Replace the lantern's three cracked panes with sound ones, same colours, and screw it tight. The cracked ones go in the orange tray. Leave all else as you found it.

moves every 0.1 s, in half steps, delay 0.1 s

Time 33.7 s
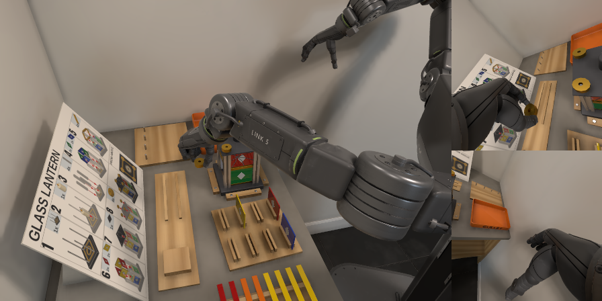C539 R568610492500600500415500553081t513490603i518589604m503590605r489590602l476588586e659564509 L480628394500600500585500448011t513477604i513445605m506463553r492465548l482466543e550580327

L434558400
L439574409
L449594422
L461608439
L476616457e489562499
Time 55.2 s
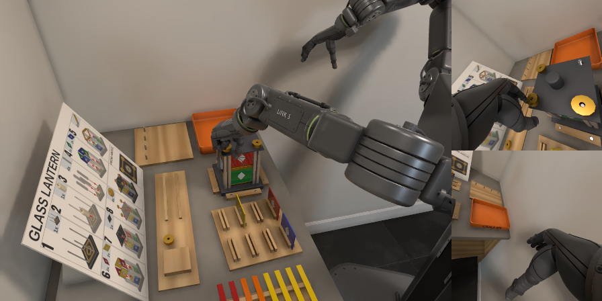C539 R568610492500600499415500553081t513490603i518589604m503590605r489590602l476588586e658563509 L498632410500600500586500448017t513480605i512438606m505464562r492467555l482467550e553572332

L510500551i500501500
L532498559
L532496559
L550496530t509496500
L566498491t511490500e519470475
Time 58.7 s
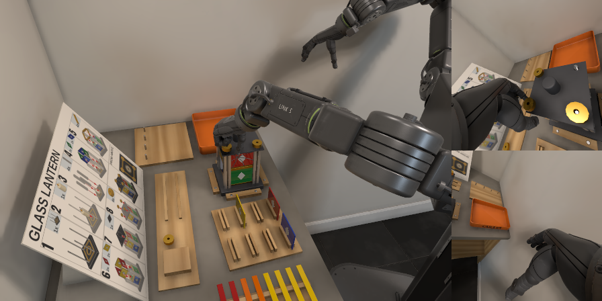C539 R568610492500600499415500553081t513490603i518589604m503590605r489590602l476588586e658563510 L499631412500600500586500448019t513480605i512433606m505464563r492467555l482467550e553570334

L465498541i500504500e483518556
L509500552i500501500e497496547
L529500558i500499500e502488546
L532498559e501492548
L549498528t507493500e507482516
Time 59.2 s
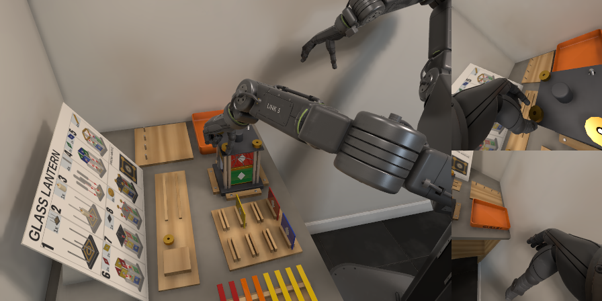C539 R568610492500600500415500553081t513490603i518589604m503590605r489590602l476588586e658563509 L495631417500600500586500448021t507486605i513442605m505464563r492467555l482467550e552572340

L565500487t504490499e518472473
L538500456t501496499e516480453
L497498446t499500500
L476498439
L478500433
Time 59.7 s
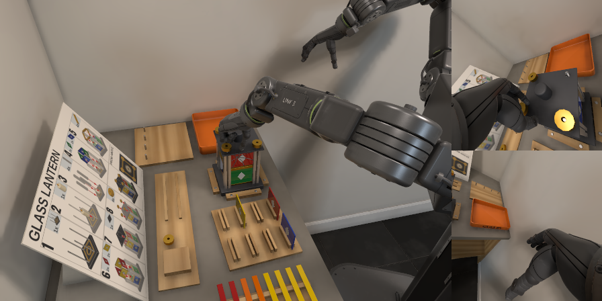C539 R568610492500600499415500553081t513490603i518589604m503590605r489590602l476588586e659563509 L502631417499600501586501448015t513479604i514440605m505464563r492467555l482467550e554569338

L491500442i499509499
L503498463i500511499
Li500504500
Li500501500
L501500502i500499500
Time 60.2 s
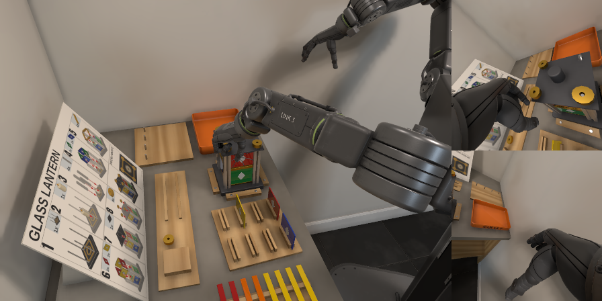C539 R568610491500600500415500553081t513490603i518589604m503590605r489590602l476588586e659564509 L500631407500600500586501448015t513481605i513442605m505464562r492467555l482467550e554570330

hold
hold
hold
hold
hold
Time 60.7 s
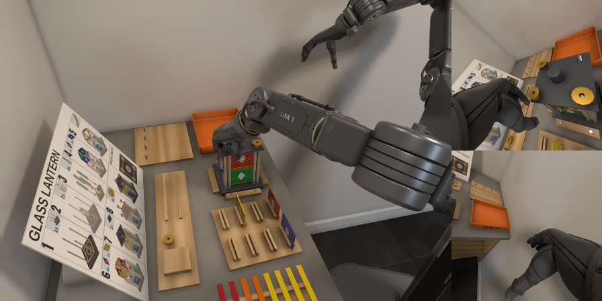C539 R568610491500600500415500553081t513490603i518589604m503590605r489590602l476588586e659563509 L500631408500600500586500448016t513481605i513441605m505464563r492467555l482467550e554570330

hold
L463498521
L436498542e473526566
L459500554
L506500551
L531498555
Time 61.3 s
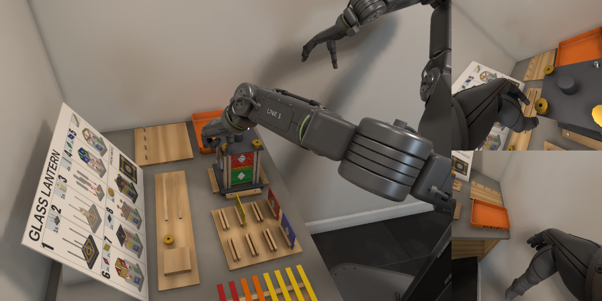C539 R568610492500600500415500553081t513490603i518589604m503590605r489590602l476588586e658563509 L492631413500600500586500448016t513481605i513441605m505464563r492467555l482467550e551573338

L534496558
L552498529t508494500e510480518
L566500489t505490499e522468476
L539500458t502496499e517478455
L495498447t499499500e503500459
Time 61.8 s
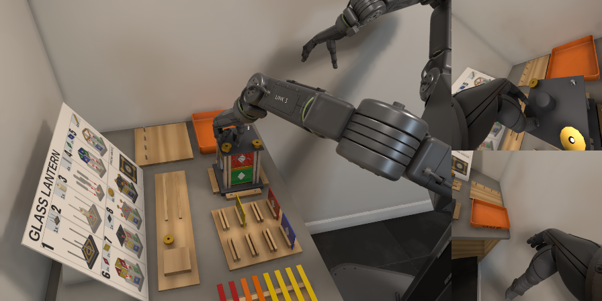C539 R568610492500600499415500553081t513490603i518589604m503590605r489590602l476588586e658563509 L501632421500600500586500448016t514481605i513441605m505464563r492467555l482467550e553569342

L475498437e498512456
L473500435e500512456
L457502466i499509499e490520489
L440498509i501509499e476530537
L465498541i500503500
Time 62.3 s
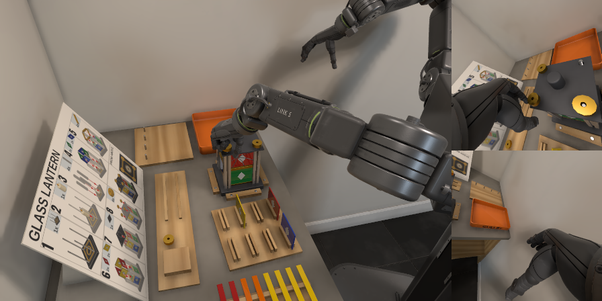C539 R568610492500600500415500553081t513490603i518589604m503590605r489590602l476588586e658563509 L498631410500600500586500448016t513480605i513439605m505464562r492467555l482467550e554570333

L508500550i500501500
L529500558i500499500
L532498559
L550498530t508494500e510482518
L565500487t505490499e522468476
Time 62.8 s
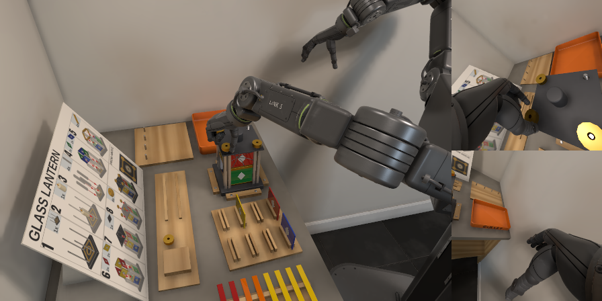C539 R568610491500600500415500553081t513490603i518589604m503590605r489590602l476588586e658563509 L496631420500600500586500448023t510488605i513441605m505464562r492467555l482467550e552572343

L539500458t501497499e519476456
L497496446
L476498439
L473500435t499501500e494522449
L455502464i499509499e481536481
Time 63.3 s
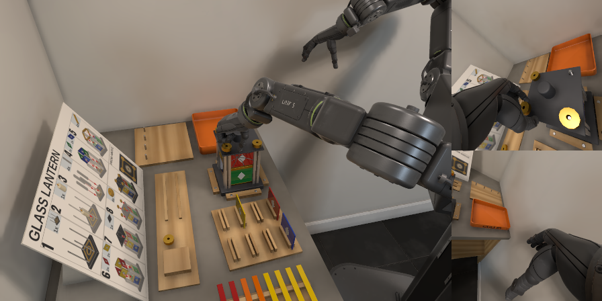C539 R568610492500600499415500553081t513490603i518589604m503590605r489590602l476588586e659564509 L501631415499600500585501448019t513480604i514433606m505464563r492467555l482467550e554569337

L437498508i500510499
L464498539i500503500
L508500550
L532500559i500499500
L532498559
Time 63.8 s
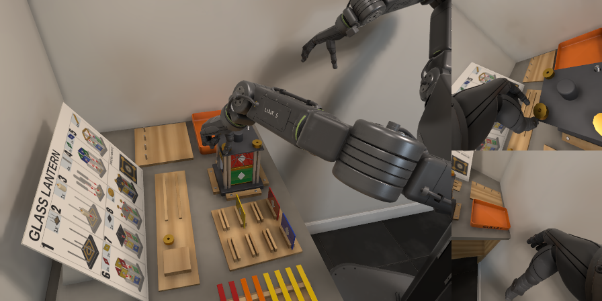C539 R568610492500600500415500553081t513490603i518589604m503590605r489590602l476588586e658563509 L493631415500600500586500448016t510482604i513441605m505464562r492467555l482467550e551574338

L549498528t506493500e508482518
L565500487t504491499e519470475
L538500456t501497500e517478455
L497496446
L474498439t499501500
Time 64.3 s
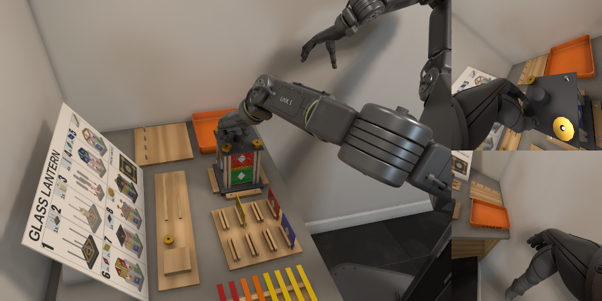C539 R568610492500600499415500553081t513490603i518589604m503590605r489590602l476588586e658563509 L503631419499600500586500448015t514480604i513441605m505464563r492467555l482467550e553570339

L471500436t499501500i499501500
L455502464i499509499
L439498507i500510499
L465498541i500503500e483514556
L509500552
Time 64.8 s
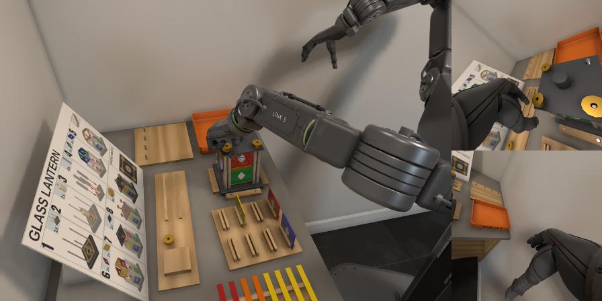C539 R568610491500600500415500553081t513490603i518589604m503590605r489590602l476588586e659563509 L494631411500600500586500448016t513481604i513441605m505464562r492467555l482467550e552574334

L529500558i500499500
L532498559
L549498528t506493500
L565500487t504490499e520470472
L540500455t501497500
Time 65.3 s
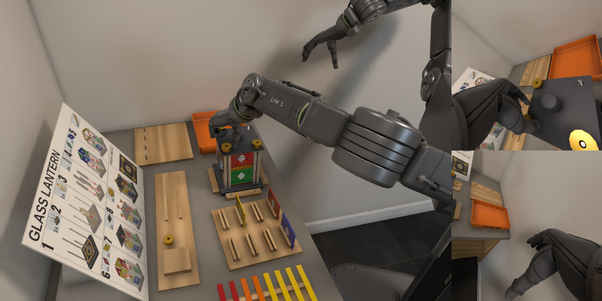C539 R568610491500600500415500553081t513490603i518589604m503590605r489590602l476588586e658563509 L498631422500600500586500448018t512483605i513441605m505464563r492467555l482467550e551573343

L497496446
L476498439t499501500
L471500436i499501500
L455502464i499508499
L437498508i500510499e480526540
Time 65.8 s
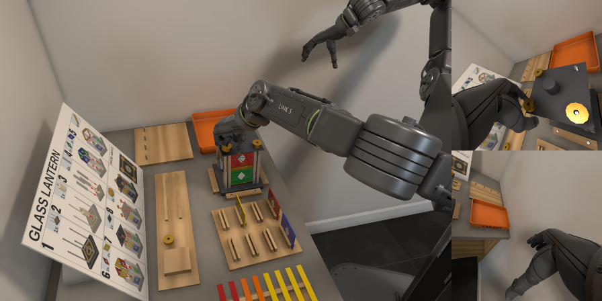C539 R568610492500600499415500553081t513490603i518589604m503590605r489590602l476588586e658563509 L499631412500600500586500448019t513480604i512433606m505464563r492467555l482467550e553571333

L465498541i500504500e483514558
L509500552i500501500e496496546
L532498559e502490544
L532496559i500499500e501492548
L549498528t506493500e507482516
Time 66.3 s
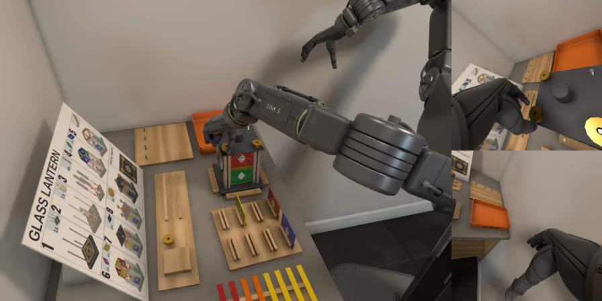C539 R568610492500600500415500553081t513490603i518589604m503590605r489590602l476588586e658564509 L495631417500600500586500448021t508487604i513441605m505464562r492467555l482467550e551573340

L565500487t504491499e518472473
L538500456t501497500e514480453
L497496446
L474496439t499501500
L478500432t499501500
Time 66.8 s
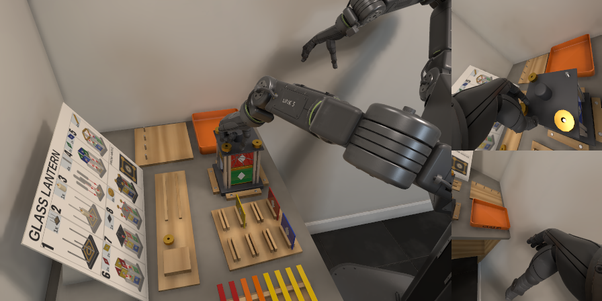C539 R568610492500600500415500553081t513490603i518589604m503590605r489590602l476588586e659563509 L502631417499600500586501448015t514480604i513440605m505464563r492467555l482467550e553569337

L493502441i499509499
Li500510499
Li500504500
Li500501500
Li500499500
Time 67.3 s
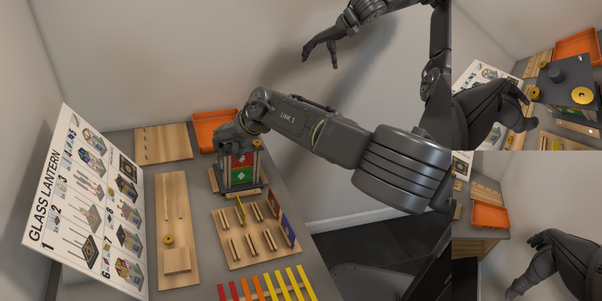C539 R568610491500600500415500553081t513490603i518589604m503590605r489590602l476588586e659563509 L500631407500600500586501448015t513481604i513442605m505464562r492467555l482467550e554571330

hold
hold
hold
hold
hold
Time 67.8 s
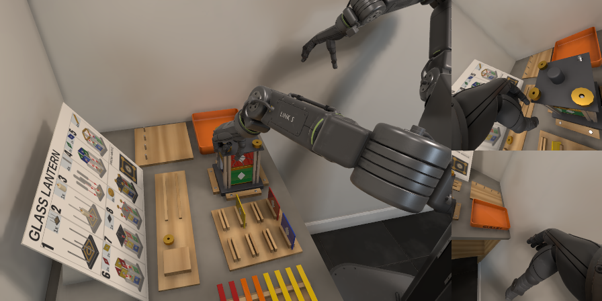C539 R568610491500600500415500553081t513490603i518589604m503590605r489590602l476588586e658563509 L500631408500600500586500448016t513481604i513441605m505464563r492467555l482467550e554571330

hold
L463498521
L436498542
L460500551e479518566
L508502550e497496547
L533498555e502488546
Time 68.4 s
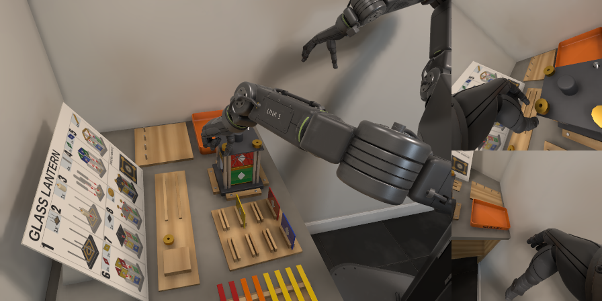C539 R568610492500600500415500553081t513490603i518589604m503590605r489590602l476588586e658563509 L492631413501600500586499448016t513481604i513441605m505464563r492467555l482467550e551574337

L534496558e501492548
L550498530t506494500e507482516
L563502488t504492499e518472473
L538500456t501497500
L497496446
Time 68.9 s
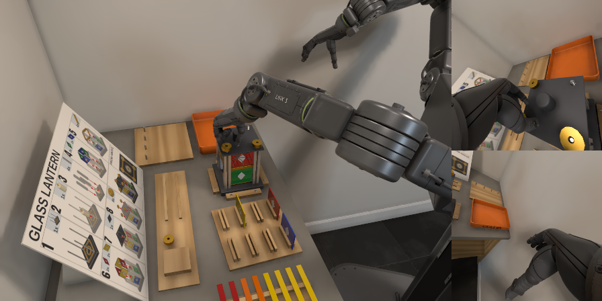C539 R568610492500600499415500553081t513490603i518589604m503590605r489590602l476588586e658563509 L501631421500600500586500448016t513481604i513441605m505464563r492467555l482467550e553570342

L476496439t499501500
L473500435
L455502464i499509499
L439498507i500511499e479526538
L464498539i500504500
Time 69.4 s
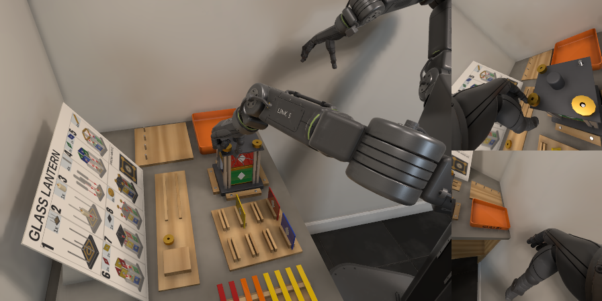C539 R568610492500600499415500553081t513490603i518589604m503590605r489590602l476588586e658564509 L498631410500600500586500448017t513481604i512438605m505464562r492467555l482467550e553571332

L509500552i500501500
L530500560i500499500
L530498560
L549498528t506493500e510480518
L565500487t503491500e521468474
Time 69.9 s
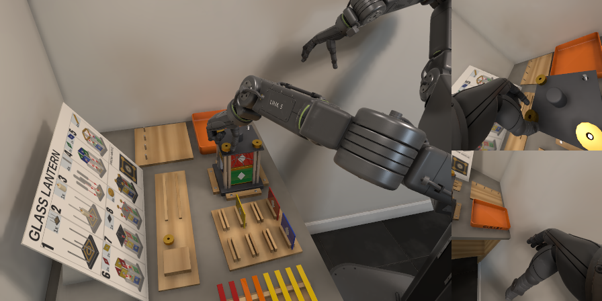C539 R568610491500600500415500553081t513490603i518589604m503590605r489590602l476588586e659564509 L496631420500600500586500448022t511487605i513441605m505464562r492467555l482467550e551572342

L540498455t501497500e517476455
L497496446t499500500
L474498439
L474502435
L474502454i499509499
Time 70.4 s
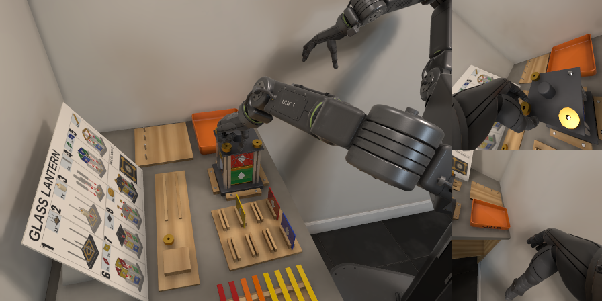C539 R568610492500600500415500553081t513490603i518589604m503590605r489590602l476588586e659563509 L501631415499600500585501448019t513480604i513433606m505464563r492467555l482467550e554569336

L473500490i501511499
L486498528i500504500
L505500547i500501500e494498546
L514500537i500499500
Li500499500
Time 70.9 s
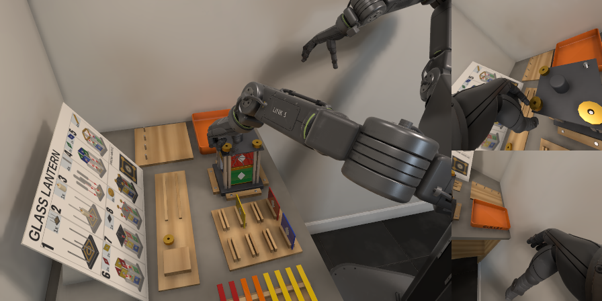C539 R568610491500600500415500553081t513490603i518589604m503590605r489590602l476588586e658563509 L497631413500600500586500448015t513481604i513442605m505464562r492467555l482467550e552572336

hold
hold
hold
Lt500498500i500499500
Lt500495500
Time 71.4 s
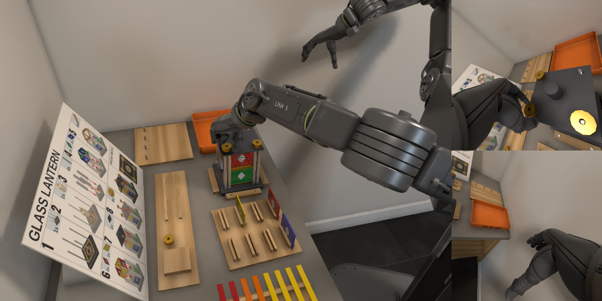C539 R568610491500600500415500553081t513490603i518589604m503590605r489590602l476588586e659564509 L498631416500600500586500448016t512481604i513440605m505464563r492467555l482467550e553571338

hold
L501498497t500495500
Lt500501500
Lt500496499i500505499m500500499
Lt501491497i501510498m501500497r500499498l500499498
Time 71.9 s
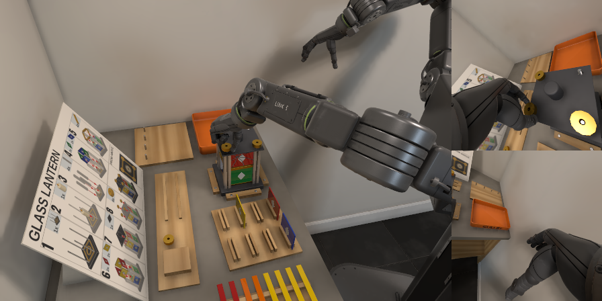C539 R568610492500600500415500553081t513490603i518589604m503590605r489590602l476588586e659564509 L498631416500600500586500448013t513477605i513439605m505464563r492467555l482467550e553571338

Lt501487496i501513497r500500497l501500498
Lt501487496m500500497
L501496497i501512497m500500497r500500498l501499498
L501492497r500500498l501500498
L501490497m500500497r500500498
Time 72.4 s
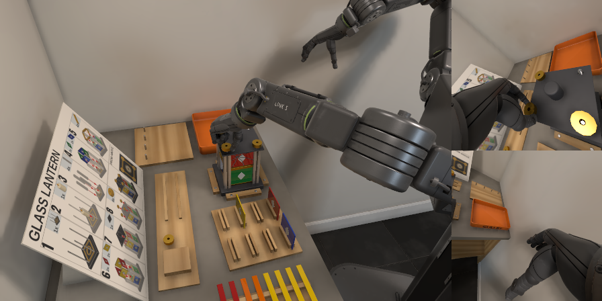C539 R568610492500600500415500553081t513490603i518589604m503590605r489590602l476588586e659564509 L498631416500600500586500448010t513475604i512442605m505464559r492467552l483467547e553571338

L502488499r499500498l500500498
hold
Li502512497m500500498r500499498l500500498
L503496497
hold
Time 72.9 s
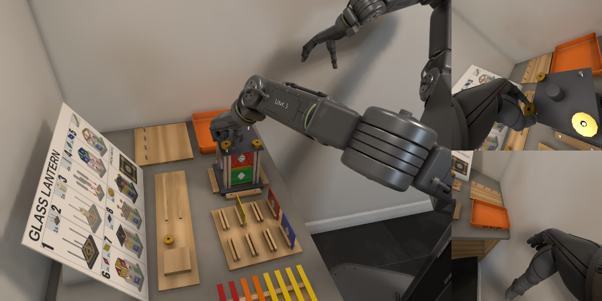C539 R568610492500600500415500553081t513490603i518589604m503590605r489590602l476588586e659564509 L498629416500600500586500448010t513475604i512442605m505464555r492466549l482467545e553570338

Lt500488497m500499498r499499499l500499499
L501496497
L501484497
L499470498
L496454493m500499500r500499499l500499499
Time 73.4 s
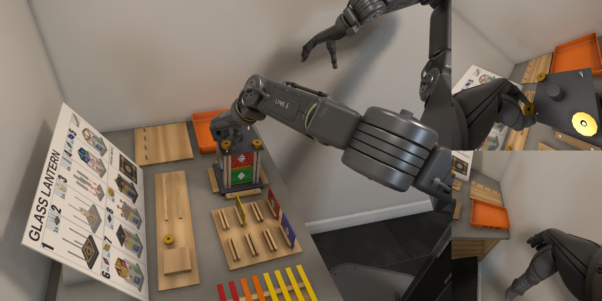C539 R568610492500600500415500553081t513490603i518589604m503590605r489590602l476588586e659564509 L498629416500600500586500448010t512475604i512442605m505463553r491465548l482466543e553570338

L487450485
L474470471
L459502457
L441540441e484534478
L429566431
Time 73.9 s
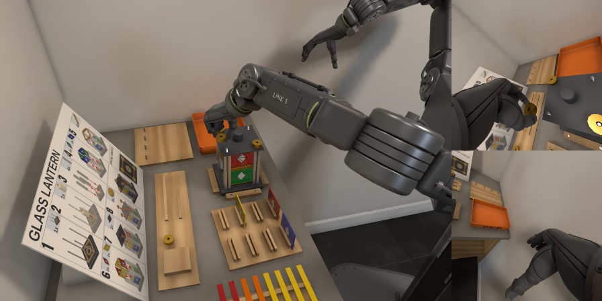C539 R568610492500600500415500553081t513490603i518589604m503590605r489590602l476588586e659564509 L494622412500600500586500448011t512475604i512442605m505462553r491464547l482465542e553570336

L423580426
L425584424
L425584424
L425582424
L423582424
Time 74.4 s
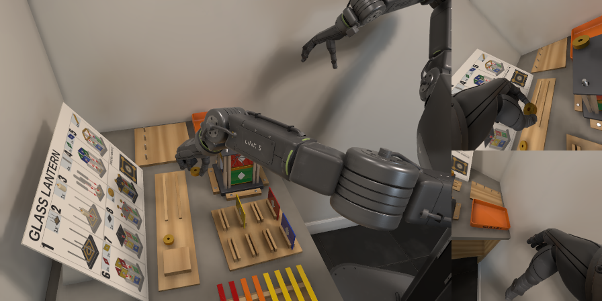C539 R568610492500600500415500553081t513490603i518589604m503590605r489590602l476588586e659563509 L478638397500600500586500448011t512475604i512442605m505462553r491464547l482465542e548583330

L425584426e479578507
L437586436e480570517
L453584452
L472570473
L487552487
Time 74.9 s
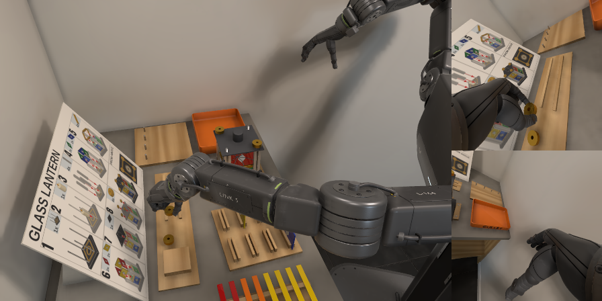C539 R568610491500600500415500553081t513490603i518589604m503590605r489590602l476588586e659563509 L462657383501600500586500448011t512475604i512442605m505462553r491464547l482465542e544598331

L499530498
L502512499
hold
hold
hold
hold
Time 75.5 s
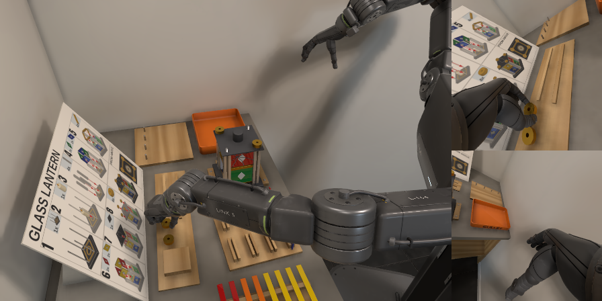C539 R568610492500600500415500553081t513490603i518589604m503590605r489590602l476588586e659563509 L461664381500600500586500448011t512475604i512442605m505462553r491464547l482465542e544603333

hold
L504506499
L504514499
L506520498
L504518499
hold
Lt500491498i502509498
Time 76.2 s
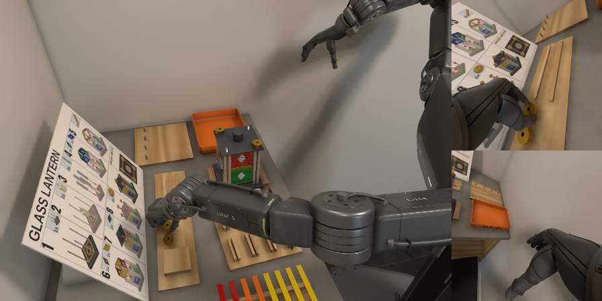C539 R568610492500600500415500553081t513490603i518589604m503590605r489590602l476588586e659563509 L461667381500600500586500448011t512475604i512442605m505462553r491464547l482465542e543605333

Lt500497499i501503499
Lt500501500i500499500
Lt500501500i499499500
Lt500502500i499498500
Lt500502500i500498500
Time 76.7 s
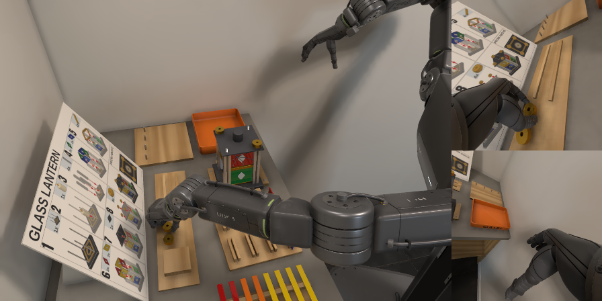C539 R568610492500600500415500553081t513490603i518589604m503590605r489590602l476588586e659563509 L461667381500600500586500448014t512477604i512440605m505462553r491464547l482465542e543605333

Lt500507500i500495500m500500501r500500501l500501501
Lm500501504r500502503l501502502
Li500498500m500500505r500501505l500501504
Lm500500505r500501503l500501503
Lm500500505r500500502l500501505
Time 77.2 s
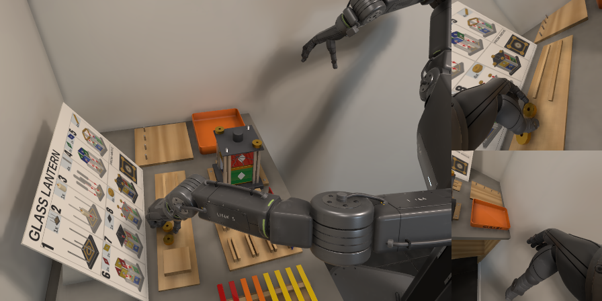C539 R568610492500600500415500553081t513490603i518589604m503590605r489590602l476588586e659563509 L461667381500600500586500448022t512484604i512436605m505462557r492466551l482467545e543605333

Lm500501504r500500502
Lm500501503
Lr500500502
Lm500500501r500500502
hold
L502496499r500500502
L502482499
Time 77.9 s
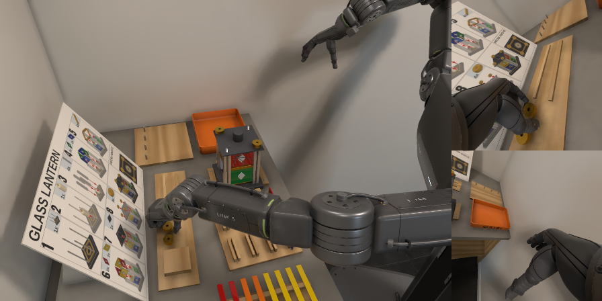C539 R568610492500600500415500553081t513490603i518589604m503590605r489590602l476588586e659563509 L461667381500600500586500448022t512484604i512436605m505463562r492466554l482468549e543605333

L502460499500502500500i500501500
L504426499500508500500t501495500i501504500
L507394502500514500500t501500500i500501500
L518372509500520500500e508444493
L529366518500524500500t500502500
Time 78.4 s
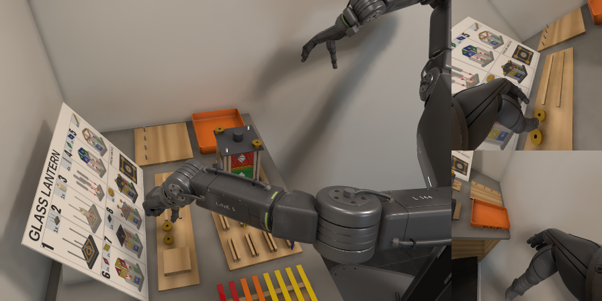C539 R568610491500600500415500553081t513490603i518589604m503590605r489590602l476588586e659563509 L461654382500600500583500444019t513483604i513438605m505463562r492466555l482468549e544601331

L547374529500528500500
L566388541500528500500
L585408554500528500500
L599428564499528498500e519454481
L608450572499528498500e518458486
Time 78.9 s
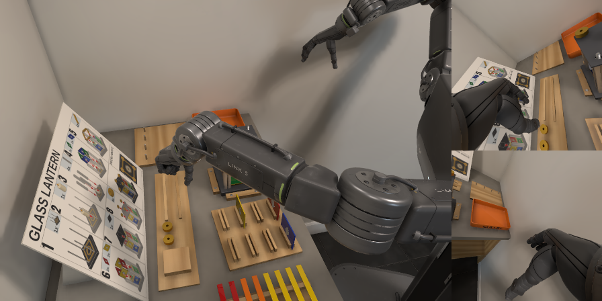C539 R568610491500600500415500553081t513490603i518589604m503590605r489590602l476588586e659564509 L473630390499600500570501429021t513484604i512437605m505463562r492466555l482468549e547588327

L613468577501526497500e516462491
L616484578501524497500
L618492579501522497500
L620498578499522498500
L618498579502522499500e507474516
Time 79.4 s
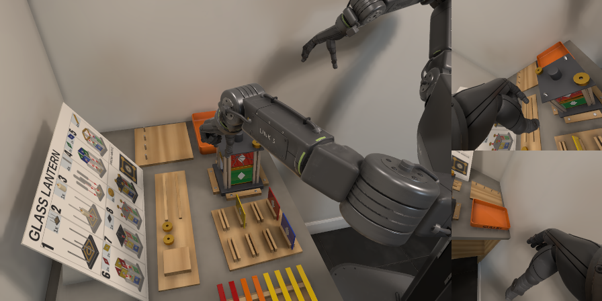C539 R568610492500600500415500553081t513490603i518589604m503590605r489590602l476588586e658563509 L497624407499600499556500417021t513484604i512437605m505463562r492466555l482468549e551580325

L608500572502520499500
L594502562501516497500
L566512541501512497500
L539520523499510498500
L518518509
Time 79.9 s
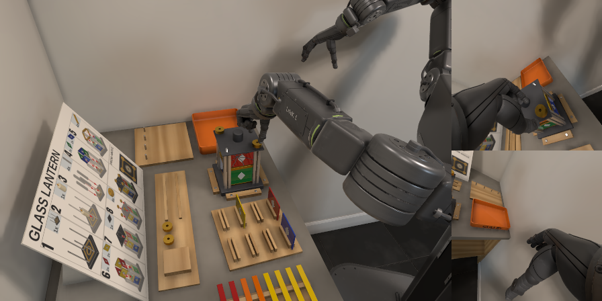C539 R568610492500600500415500553081t513490603i518589604m503590605r489590602l476588586e658564509 L517625420500600500545500411021t513484604i512437605m505463562r492466555l482468549e552575329

hold
L504502499502502499500
hold
hold
hold
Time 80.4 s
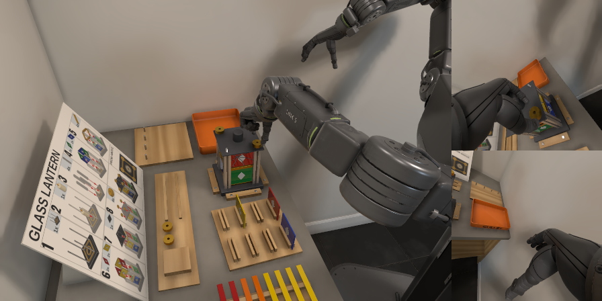C539 R568610492500600500415500553081t513490603i518589604m503590605r489590602l476588586e659564509 L518627421500600500543500410021t513484604i512437605m505463562r492466555l482468549e552576329

hold
L501508497
L501518497
L501526497
L501526497
L501520497
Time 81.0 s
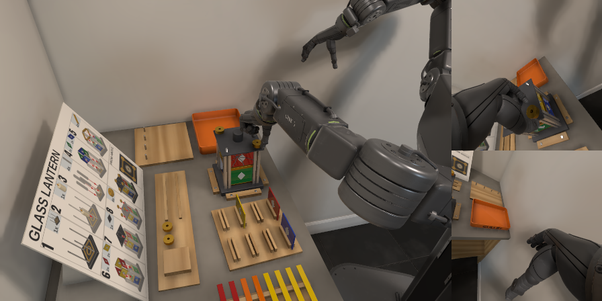C539 R568610492500600500415500553081t513490603i518589604m503590605r489590602l476588586e659564509 L518630421500600500543500410021t513484604i512437605m505463562r492466555l482468549e551577329

hold
hold
hold
Lt500497500i500502500
L501498497t500495500i500504500
Lt500495500
